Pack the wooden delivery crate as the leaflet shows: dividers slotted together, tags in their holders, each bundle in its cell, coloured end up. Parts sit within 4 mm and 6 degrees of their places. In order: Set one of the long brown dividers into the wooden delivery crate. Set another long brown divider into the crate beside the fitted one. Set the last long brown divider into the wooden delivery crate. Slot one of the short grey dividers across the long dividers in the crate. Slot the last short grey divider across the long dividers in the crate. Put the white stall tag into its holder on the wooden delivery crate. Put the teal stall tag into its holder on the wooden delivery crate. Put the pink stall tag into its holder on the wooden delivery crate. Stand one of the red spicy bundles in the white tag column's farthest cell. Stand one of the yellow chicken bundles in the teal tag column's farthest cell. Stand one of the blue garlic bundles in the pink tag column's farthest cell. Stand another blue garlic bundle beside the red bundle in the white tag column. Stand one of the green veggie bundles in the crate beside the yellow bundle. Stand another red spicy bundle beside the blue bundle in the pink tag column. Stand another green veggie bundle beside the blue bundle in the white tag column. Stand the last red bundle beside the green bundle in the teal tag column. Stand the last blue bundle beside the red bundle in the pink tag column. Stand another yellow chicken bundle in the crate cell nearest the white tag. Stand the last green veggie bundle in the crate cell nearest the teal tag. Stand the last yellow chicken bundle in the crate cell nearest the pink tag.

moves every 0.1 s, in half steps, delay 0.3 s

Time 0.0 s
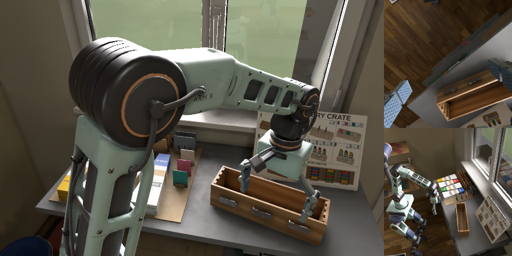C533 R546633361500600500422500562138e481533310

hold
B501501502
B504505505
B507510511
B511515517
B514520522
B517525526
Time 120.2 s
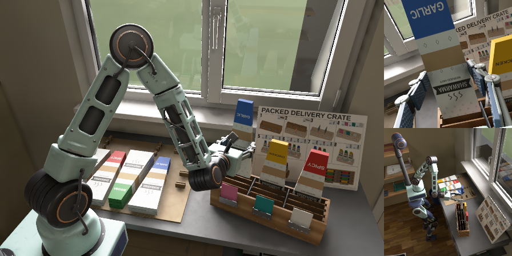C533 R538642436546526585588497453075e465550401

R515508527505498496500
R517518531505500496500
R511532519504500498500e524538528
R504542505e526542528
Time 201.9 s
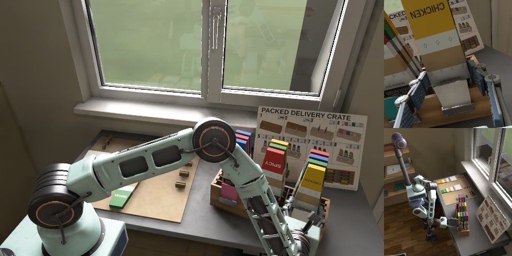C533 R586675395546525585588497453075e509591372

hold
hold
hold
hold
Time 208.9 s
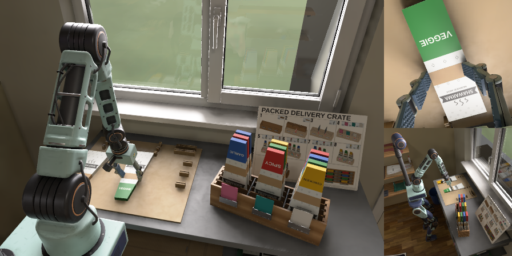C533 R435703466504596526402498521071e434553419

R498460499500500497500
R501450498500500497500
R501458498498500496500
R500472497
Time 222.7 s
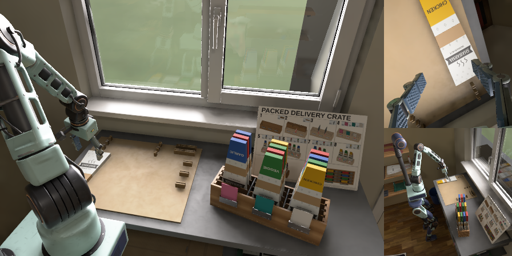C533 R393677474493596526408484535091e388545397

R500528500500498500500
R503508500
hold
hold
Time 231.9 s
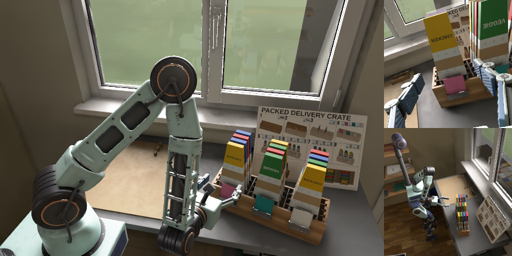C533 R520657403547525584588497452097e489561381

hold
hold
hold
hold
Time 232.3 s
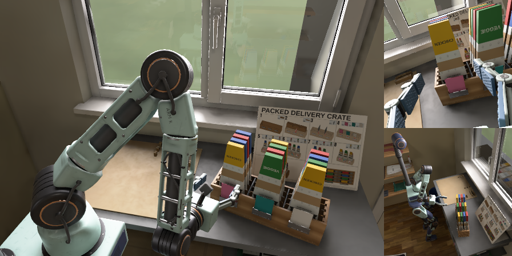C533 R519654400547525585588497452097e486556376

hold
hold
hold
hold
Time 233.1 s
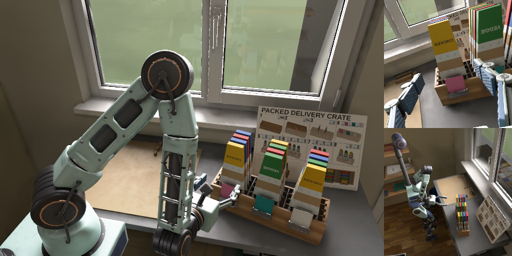C533 R519654400547525585588497453097e486556376

done
